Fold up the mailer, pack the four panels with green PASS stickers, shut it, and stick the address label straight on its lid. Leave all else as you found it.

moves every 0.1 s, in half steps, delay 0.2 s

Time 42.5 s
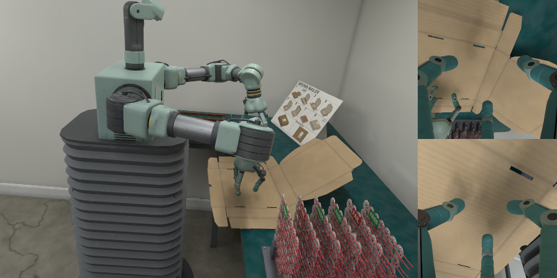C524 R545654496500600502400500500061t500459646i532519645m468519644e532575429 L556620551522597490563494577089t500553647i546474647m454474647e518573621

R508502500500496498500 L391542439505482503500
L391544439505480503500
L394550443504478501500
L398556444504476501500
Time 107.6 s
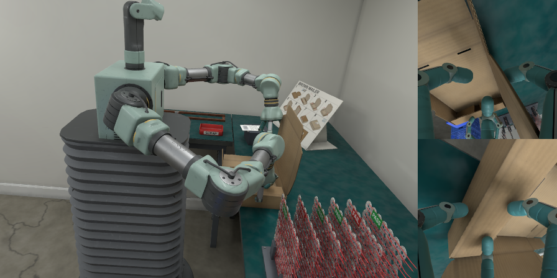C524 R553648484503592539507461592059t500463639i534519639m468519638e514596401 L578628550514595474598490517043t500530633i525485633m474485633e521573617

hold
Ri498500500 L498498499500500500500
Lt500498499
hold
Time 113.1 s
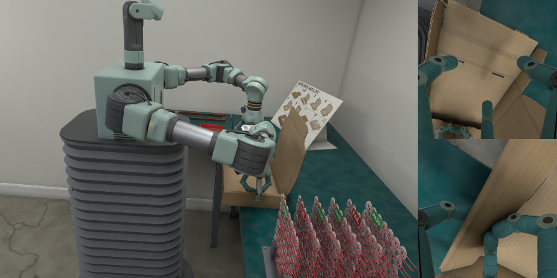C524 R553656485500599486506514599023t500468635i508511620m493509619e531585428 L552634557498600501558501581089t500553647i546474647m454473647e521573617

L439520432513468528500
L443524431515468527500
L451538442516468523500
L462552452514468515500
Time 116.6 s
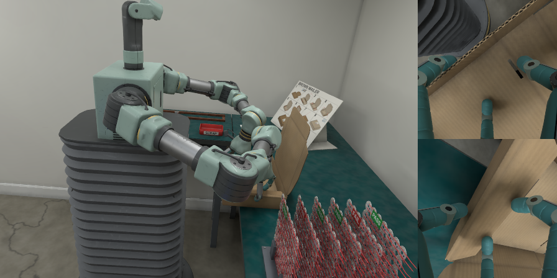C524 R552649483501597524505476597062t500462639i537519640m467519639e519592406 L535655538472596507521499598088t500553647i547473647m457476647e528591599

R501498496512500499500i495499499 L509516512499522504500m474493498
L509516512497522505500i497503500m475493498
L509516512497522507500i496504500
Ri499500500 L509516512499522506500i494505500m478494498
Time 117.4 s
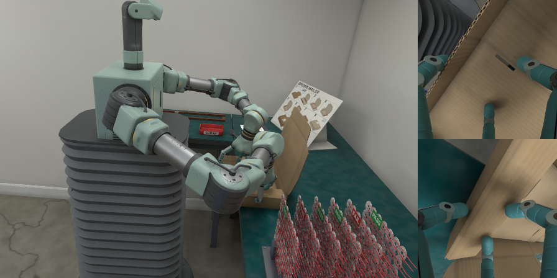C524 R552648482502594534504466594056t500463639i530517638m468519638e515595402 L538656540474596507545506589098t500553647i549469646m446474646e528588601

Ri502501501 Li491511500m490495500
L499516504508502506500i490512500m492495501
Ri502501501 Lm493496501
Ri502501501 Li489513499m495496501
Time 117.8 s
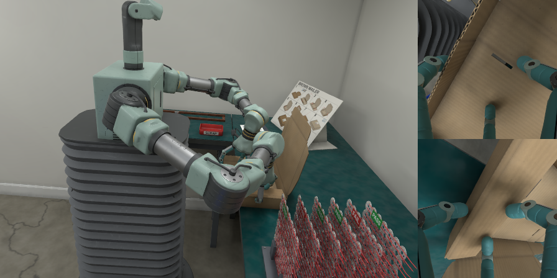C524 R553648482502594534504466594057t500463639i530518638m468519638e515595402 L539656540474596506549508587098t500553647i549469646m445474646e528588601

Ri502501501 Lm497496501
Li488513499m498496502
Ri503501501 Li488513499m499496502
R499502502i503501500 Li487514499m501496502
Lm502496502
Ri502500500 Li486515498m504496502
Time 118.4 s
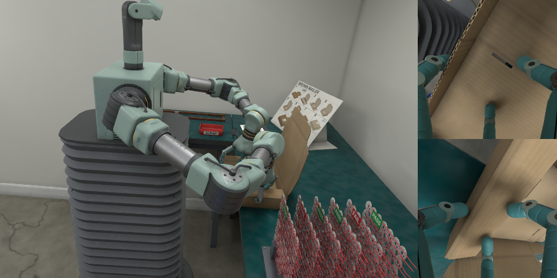C524 R553648482502594534504466594058t500463639i532519639m468519638e515595402 L539656540474596506549507587097t500553647i549471647m446474646e528588601

Li485515498m505496502
Li484515498m506496502
Lm508496502
Ri501499501 Li483516498m509496502
Li482516497m510496502
Li481516497m512496502
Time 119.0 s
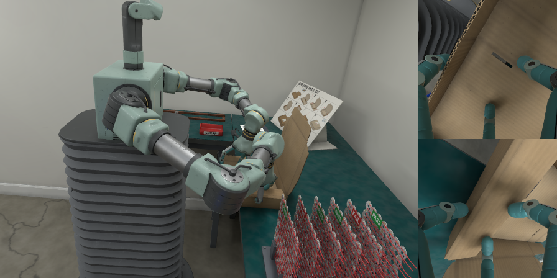C524 R552649482502594534504466594058t500463639i532519638m468519638e515595402 L539656540474596506548507587097t500553647i550471646m447474646e528588601

Li480517497m513496502
Ri501499501 Lm514496502
Li480517497m512497502
R499506502496500499500t500504496i496497495m505497495 Li480517497m509499501
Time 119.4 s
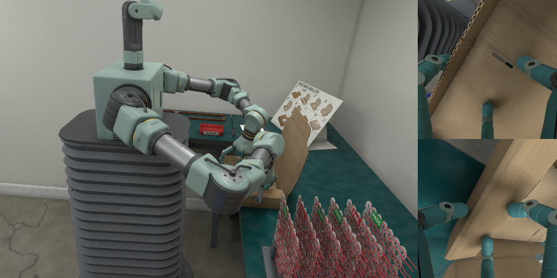C524 R552649482502594534504466594058t500463639i532519639m468519638e515595402 L539656540473596507548507587093t500553647i549472646m454471647e528588601

R495516505488500501500t500505494 Li479517497
R494526508480500501500i496497495m505497496 Lm503502501
R496530507473502500500i496496497m504498498 Lm500502501
R497532505469502501500t500496504i496496499 Li480516497m498503501
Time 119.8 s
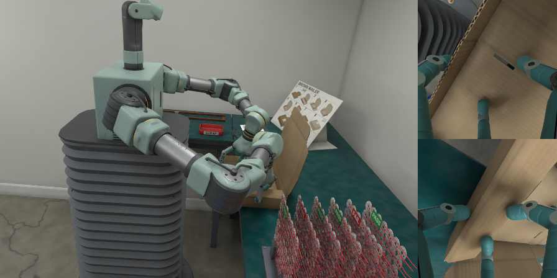C524 R552651483502596529504471596049t500468634i529518634m472516633e517595404 L538656540471596508549508587087t500553647i547473646m462469647e529589600

R498530500464500502500i496497500m505497500 Lm495503501
R498530499462500503500i496497500 L504508507m494503501
R500530498459500501500i496497500m504497500 L503506505504500499500i482515497m493503501
R500526498463500501500i496497500m504496500 L499498506504496499500i482515498m492504501
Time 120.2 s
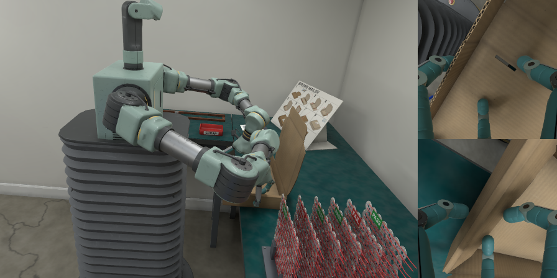C524 R551656483501600510505490599047t500464637i525515633m476515633e523592413 L538656540471595508549508587086t500553647i545475646m462470646e529588600

R500522498469500501500i496497500m504497500 L491486504506490499500i484512498m493501501
R498518499476500502500i496496500m504497500 L485466506505488497500i487509498m493502501
R498514499484500500500i497496500m504497500 L482442504503488495500i494505499m495503501
R496508501i497496500m504497500 L495420514497496488500i501499501m499502500
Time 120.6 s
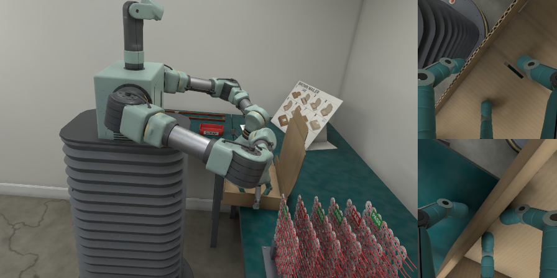C524 R552660482499600490505510599039t500464638i520514632m481512633e528589422 L537655541472596508545506589077t500553647i531486645m454472647e528588601

R494504501496500499500i497497500m504497500 L515408527491506481500i510492502m502500499
Ri497497501m504497500 L542410546488516476500i514488502
R496502501498500500500i497497501m504497500 L565420559486526475500i513489501
R500502500498500500500i497497501m505497500 L580440567488532474500
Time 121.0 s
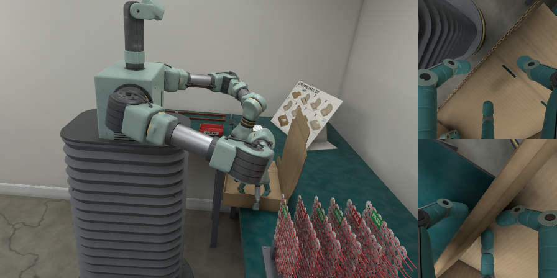C524 R551661482500599486505514599032t500464638i516510632m485509633e529589425 L539640545481598505547505588083t500553647i537480647m454474647e526578608

R500504500i497497500m505497499 L586456568492536473500
R498502499498500500500i496497500m500501500 L585468564496538474500
Ri496497500m498501500 L582476552498540476500
R497500497i496497500 L575482538501540477500
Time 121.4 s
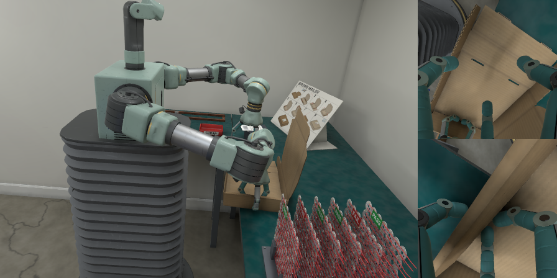C524 R551662482499599485505515599027t500463638i513508632m489507633e529589426 L555632557497600500564502577089t500553647i545474647m454473647e521570617

Ri496497500 L566488526503540477500i501500500
Ri496496500 L553492516503538479500
Ri496496500 L540498513504536481500
Ri496496500 L525500510503530487500
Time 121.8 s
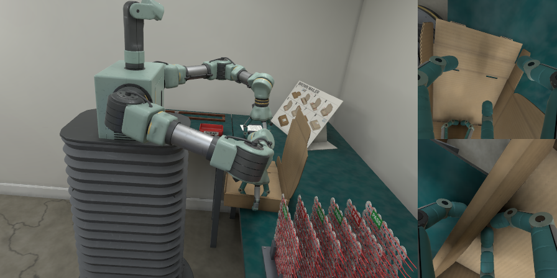C524 R551662482499599484505516599026t500463638i509507633m487507633e529589426 L568629562511599500581492559089t500553646i545474647m454473647e519568619

Ri496496500 L512502507504522491500
R497500497t500509495i495496496m506497497 L505500503
Rt500520489i486491486m516491488
Rt500527483i479486475m523487478
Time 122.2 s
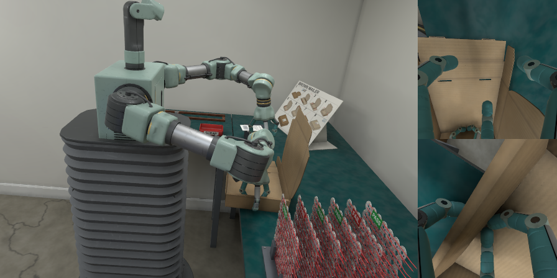C524 R551662482499599484505516599023t500462638i506505633m488507632e529589426 L572630564517599500588485546089t500553646i546474647m454473647e518568620

Rt500524485i480486475m521489478
Rt500519488i479488478m521490480
R498498500
Rt500518489i474488476m525490479
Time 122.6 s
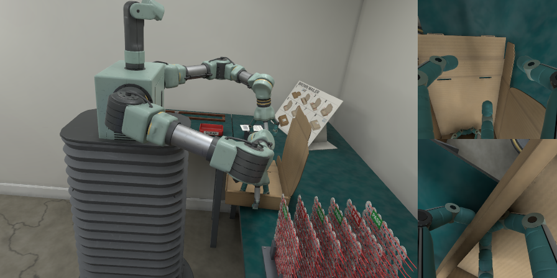C524 R551662482499599485505515599007t500477631i503500628m492500628e529589426 L572630564517599500588485546089t500553646i546474647m454473647e518568620

R500500498498500499500t500517490m526490478
Rt500518489i473488474m527490477 L494496501
R497498497t500520487m528489475
Rt500521486i473488472m529489474
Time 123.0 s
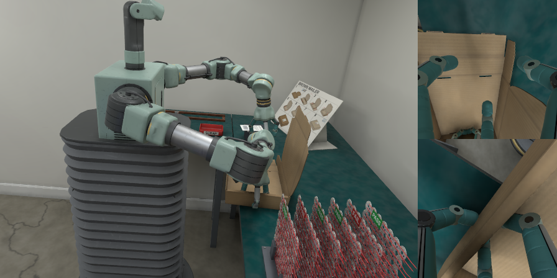C524 R551663482499599485505515599005t500479632i503498631m493499630e529590426 L572630564517599500588485546089t500553646i546474647m454473647e518568620

Rm529489472
Rt500521484i473488470 L498498499
hold
Rt500517489i478490479m523491480
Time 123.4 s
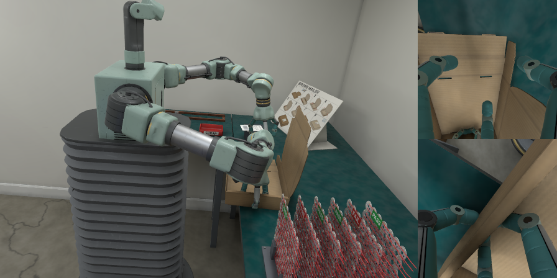C524 R551663482500599485505515599005t500479633i503498632m493498632e529589426 L571630565517599500588485546089t500553646i546474647m454473647e518568620

R498496499t500506497i491496494m509496495
R498494499t500499500i500500501m500500501
R500488498502502500500t500498499i501501500m499501500
R501478498504504499500t500498498i502501499m498502499
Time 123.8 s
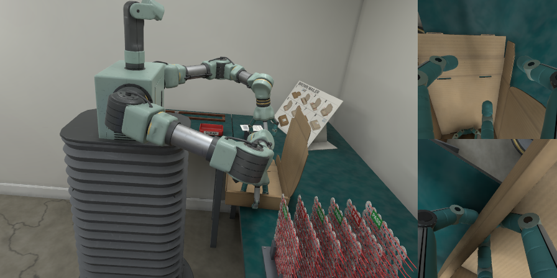C524 R551662482500599484505516599007t500477635i504498633m493498633e529589426 L571630565517599500588485546089t500553646i546474647m454473647e518568620

R509460494512508499500t500497499i503502499m497502499
R510446491520510497500t500492498i517511499m488509500
R509432488522510499500t500488501i527517498m481514500
R503430485520506497500t500481510i533521504m474519506
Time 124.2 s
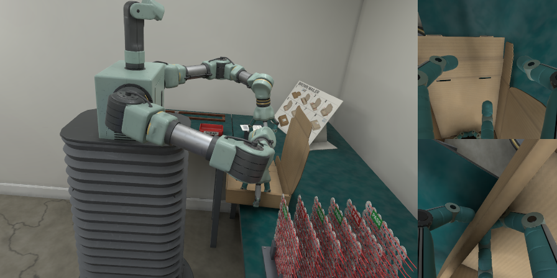C524 R553657481500600490509510599017t500471634i508503632m489503632e528587422 L571630565517599500588485546089t500553646i546474647m454473647e518568620

R499440478512502499500t500482512i523515505m476516506
R495460472t500490508i509506505m482512504
R493476471t500500503i498499503m490507502
R494486473t500505500i494497502m501500501
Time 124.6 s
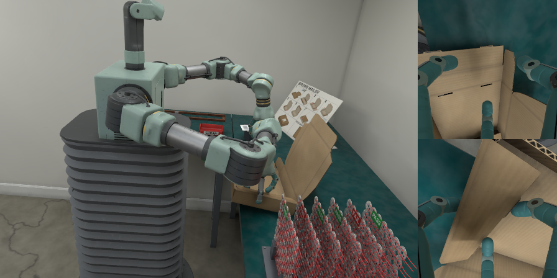C524 R553647478500600500512500599077t500450645i539522637m461523638e525583414 L571630564517599500588485546089t500553646i546474647m454473647e518568620

R495490481t500506498i495497501m508495500
Rt500509495m509493500
Rt500508495
Rt500504498m503497500
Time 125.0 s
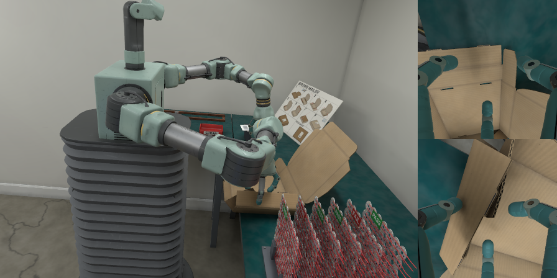C524 R553645475500600500512500599066t500456644i533519639m465521639e524582411 L571630564517599500588485546089t500553646i546474647m454473647e518568620

hold
hold
Rt500500501 L488498495498494500500t500508500i507496500m494496500
Rt500500501 L475498490497486503500t500516500i514492500m486492500
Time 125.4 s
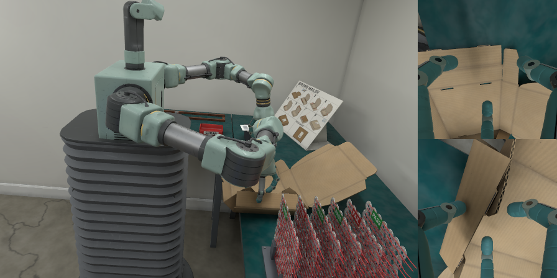C524 R553645475500600499512501599061t500460642i532519639m467518639e524582411 L571630564517599500588485546089t500553646i546474647m454473647e518568620

L457502482496474507500
Rt500500501 L445504474495464512500
R498494500502498500500 L439506467495458514500
R500486498504496499500t500500499 L438508463495458515500
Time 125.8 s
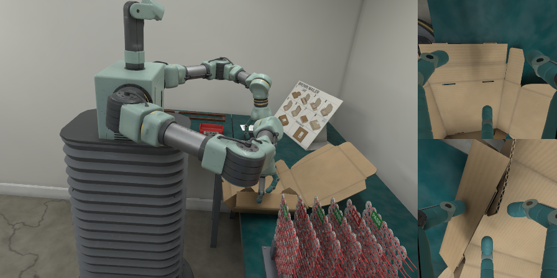C524 R553645475500600499512501599061t500459643i532519639m467518639e524582411 L565630562514599499581489557119t500568647i559466647m441466647e518569621

R505462495508488500500t500501499 L439508459497458515500
R511438485515480501500t500501499 L438510455497458515500
R516434455527482500500t500502498 L441510450499458515500
R519450424534490498500t500503496 L442510448500458516500
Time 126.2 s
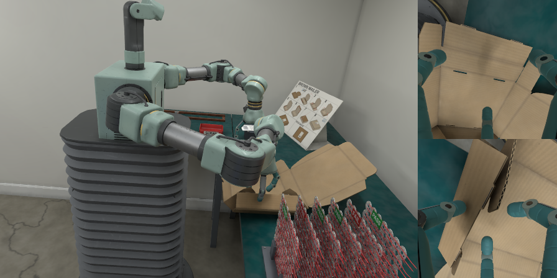C524 R553640474500600504505496600061t500460642i532519639m467518639e523580409 L555632555505600500564497576121t500569647i559466647m441466647e520572618

R524494400537498499500 L445512443504458516500
R528530403533500498500e433534425 L446516437506458517500
R524554435523500501500 L447520434510458514500
R514552472512500499500 L449528434510460516500
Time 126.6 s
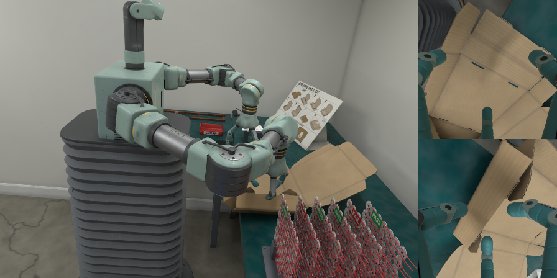C524 R558636460500597524501476597059t500463639i532519639m467518639e511582393 L545635546496600501543501590121t500569647i559466647m441466647e524576611

R504536499 L454538437512460516500
R499516506 L459552442512462516500
R499504504500500500500 L474560459509470510500
L486564477506480507500
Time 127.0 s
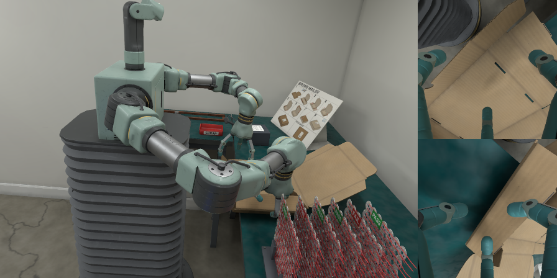C524 R560644457500596529501471596059t500463638i532519639m467518639e508586391 L536641534485599506519497598121t500569647i559466647m441466647e530583599

L498558490
L500548498
L502536500
L500528502
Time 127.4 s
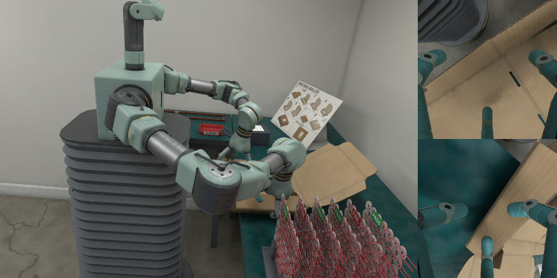C524 R560644457500596530501470596059t500463638i532519639m467518639e508586391 L535652531481598508511494599121t500569647i559466647m441466647e530591595

L500520502
L500512502
L499510502
hold
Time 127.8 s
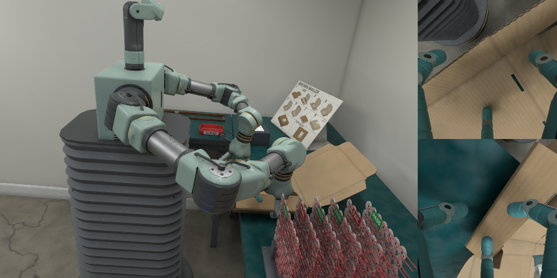C524 R560644457500596530501470596059t500463638i532519639m467518639e508586391 L535656531482598507511495599120t500569647i559466647m442466646e529593595

Lm498499500
Lm497499500
hold
Lm496499500
Lm495498500
R499496502
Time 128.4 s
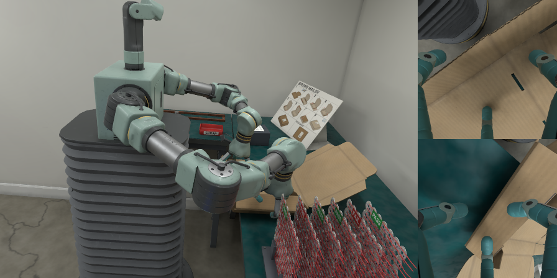C524 R560644457500596530501470596059t500463638i532519639m467518639e508586391 L536656531483598506511496599120t500569646i559466647m442466646e529594595

hold
Lm494498500
R499496502
Lm493498500
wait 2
L507508503502506508500t500491500i493503500m505504500
L515510503500514508500t500487500i490505500m509505500
L519510502498522511500i490505500m509506500
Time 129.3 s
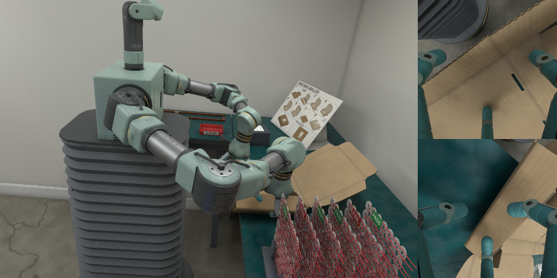C524 R560644457500596530501470596059t500463638i532519639m467518639e508586391 L536656531483598506512496599117t500567647i558467647m443467647e529594595

L517510504499524513500t500494500i501499500m505503500
L516508507497526513500t500497500i502499500m506503501
L514508509497526513500t500504500i498502500m503501501
L512508509496528511500t500499501i483511501m513507501
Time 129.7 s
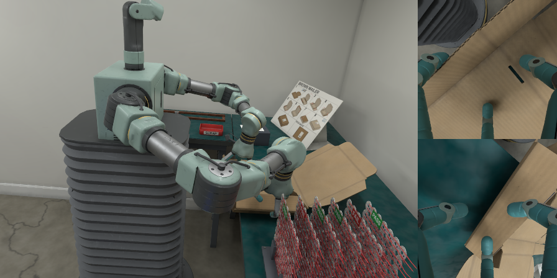C524 R560644457500596530501470596059t500463638i532519639m467518639e508586391 L540656530480598506525500597102t500555647i557466646m452473645e530592594

L511508510496528511500t500484500i465521497m528516496
L511508510498528511500t500468495i452529488m542524486
R499498502 L511506512498528511500
R499504506 L512498507498530509500t500513500i518489502m477487504
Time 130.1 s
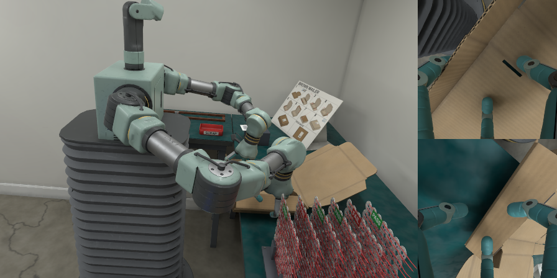C524 R560644457500596530501470596059t500463638i532519639m467518639e508586391 L542658531475597506540504591050t500540646i529484644m477487642e531591593

R498510511 L510496506500528508500t500526503i536479507
R499510521 L507494504499522506500t500525503i537479505m464479509
R499506531 L505496505501516504500t500507500i513493500
R499500539 L501502504t500499500i500500499m481490502
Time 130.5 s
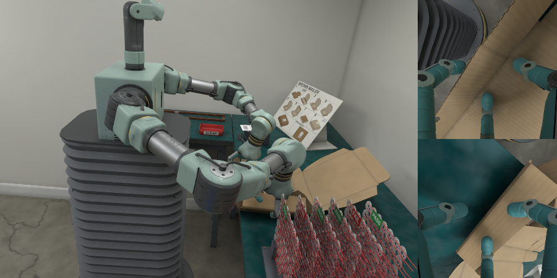C524 R560645458500596530501470596059t500463638i532519639m467518639e509587392 L544657533472595510555507583082t500554647i547473647m467480645e532588590

R498498546 Li495503500m481491501
R498498546502500500500 Lm480491501
R498502546506500499500m501501500 Lm479491500
R499508541 Lm478491500
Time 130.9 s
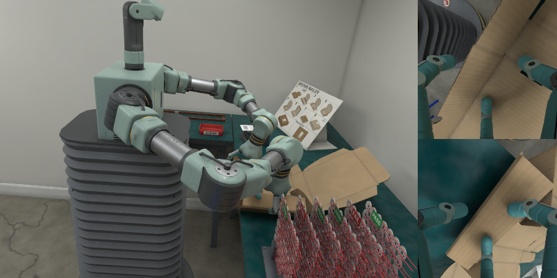C524 R560646466500596530501470596058t500463638i532519639m468518639e512588396 L544656533472595511558508581085t500554647i547473647m462476645e533587590

R499512537506500501500 Lm478491500
R501510531506500501500m500501500 Lm478491500
R499510523 Lm478491500
Lm479491499
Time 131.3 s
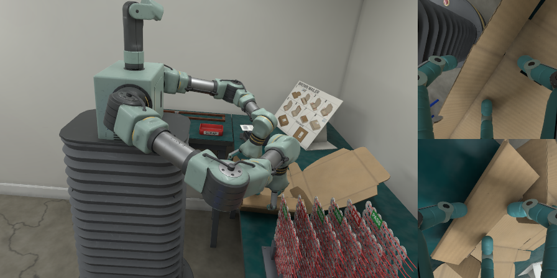C524 R560646471501595533501467595059t500462638i532519639m469518639e514590399 L544656533472595511558508581088t500553647i546473647m457474646e533587590

R498508511 Lm479491499
Rt500501502 L498510500
Rt500501503
hold
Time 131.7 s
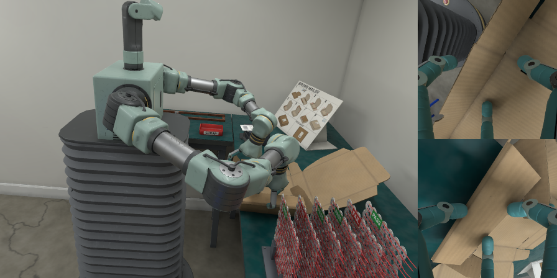C524 R560647473501594533501467594058t500463637i532519639m468519639e515591400 L544656533472596510558508581091t500553647i546473647m453472646e533587590

Lm483494499
Rt500498503 Lm485495499
Rt500497504
R499512506504500501500 Lm488497500
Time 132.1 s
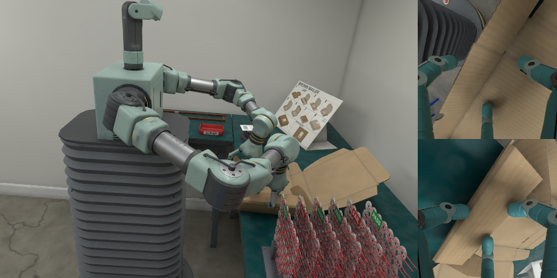C524 R560647473501594533501467594056t500466637i532519639m468519639e515591400 L545656533473596510558508581094t500553647i546473647m449470646e533587590

R500512502508500500500t500496504 L497514503m490498500
R501512496512502499500t500495504 L495518503m492499501
R502514491518504498500 L495522503m495500501
R506514490520506497500t500494504 L495524503m496501501
R513514493518506498500 Lm497501501
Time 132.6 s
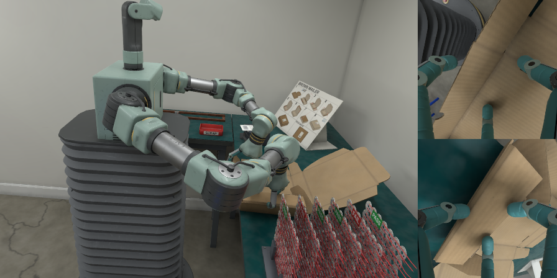C524 R561646472502593536502464593056t500466638i532519639m469519638e513592398 L545656532473596509558509581096t500553647i546473647m447470646e532587590

R518512498515508501500t500495502 Lm498501502
R519502504t500500499i499500500 Lm498502502
R515500511504506501500t500503498 Lm498504502
R513498520500504502500t500503498 L489520507510500506500m499505502
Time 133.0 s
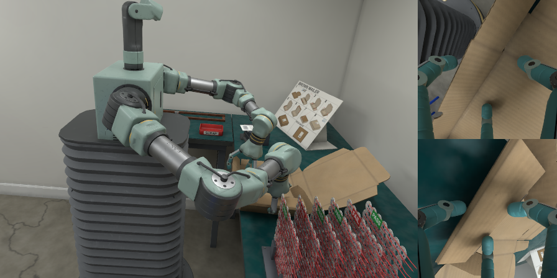C524 R563649471504589544506455589061t500459642i533519639m469519638e510596396 L546656532474596508558509581094t500553647i546473647m450469646e532587591

R513498522t500504498
R514496523498502500500t500504498i499499500 Lm501506503
R511496522496500499500t500504498
R511496520494500499500 Lm502506503
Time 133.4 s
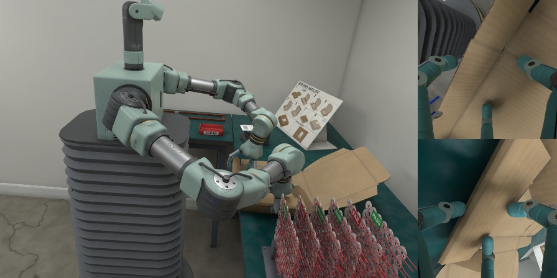C524 R566649473504589545509455589059t500461640i532519639m469519638e512596399 L545656532474596508558510581093t500553647i546473647m450470646e532588591

R509496519t500503498 Lm502507502
R505496513496500499500 Lm503507502
R502496508t500504498i501500500
R502494500496498499500t500504499 L490516509m504508502
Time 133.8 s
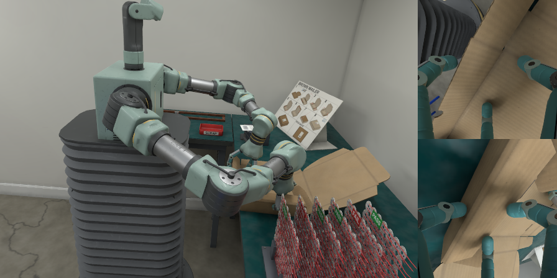C524 R567649476504590543509457590058t500462638i531518639m469519638e515595402 L546656532474596507558510581093t500553647i546473647m451471647e532588591

R501494496494498499500 L490508511
R501494494 L490488511m505509502
R500494498496500501500t500503500 L494466510m506509502
L504440507507500503500m507508501
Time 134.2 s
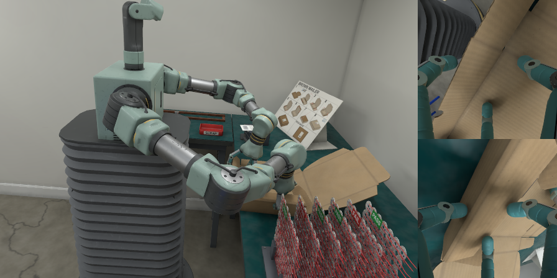C524 R568648475504591540509460591058t500463638i532519639m469519638e516594402 L545656532473596508558510581093t500553647i546473647m450471647e532587591

R496496501i499500500 L519422504501500496500m502498499
L548422511494498485500m499495498
L570434518488498476500m498494498
L580454524485498473500
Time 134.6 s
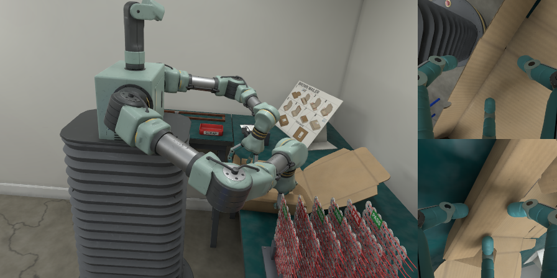C524 R568648475504592539509460591057t500464638i532519639m468519638e516594402 L547646533473596510558508581087t500553647i546473647m457478648e533579591

Rt500501500i500499500m499499500 L567472521486500475500
L541488515
L518494506496500491500m499500500
Rt500501500
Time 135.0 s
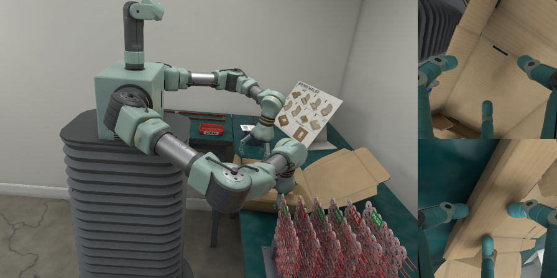C524 R568648475504592539509460591057t500464638i532519639m468519638e516594402 L560639536488599502558506581090t500553647i546473647m455474646e532575596

Rt500500499
Rt500500499
hold
Rt500500501
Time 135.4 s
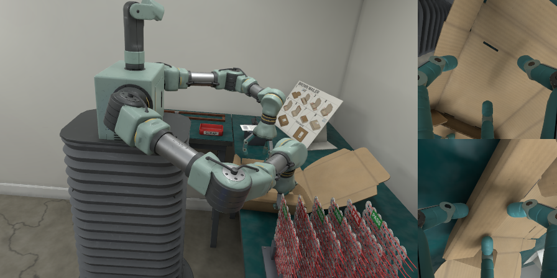C524 R568648475504592539509461591057t500464638i532519639m468518638e516594402 L562639536490600501559505581090t500553647i546473647m454474646e532575596

L497498503
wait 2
Rm500501500
Rt500501499
hold
L499498502m501500500
R497496503496500499500 L511496504499500496500t500491500i492505500m508505499
R497492505490502500500 L532492505497500488500t500488497i490506497m511506496
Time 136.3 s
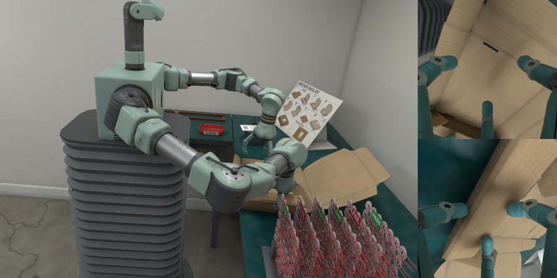C524 R568648475504592539509461591058t500463638i532518638m468519638e516594402 L562639537490600501558505581090t500553647i546473647m454474646e532575597

R498488509484502500500 L561488506496500476500t500488495i490506495m511506494
R499484513476502502500 L589484510494500465500t500490491i490506489m511506488
R500484516474500502500 L609484511492500457500t500489489i489506489m510506490
R498488519476500502500 L622486512489500455500t500489495i494503499m505503499
